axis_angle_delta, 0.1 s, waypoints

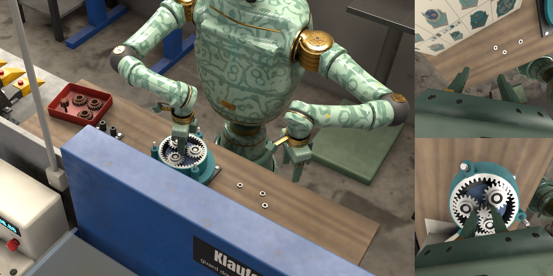R 425 -5 142, 0 0 -100, -92 -39 0, 32. L 387 350 220, 0 1 -100, -66 -75 0, 63. Base. Camera 1424 693 1404, -60 -37 -71, -54 84 3

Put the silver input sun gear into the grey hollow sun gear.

right position: 0.0 0.0 -0.1; rotation: -0.57 -0.82 -0.03 0.2; gripper: 4.1
left position: 0.0 0.0 0.0; rotation: 0.32 0.34 -0.88 0.4
base: 0.0 0.0 0.0
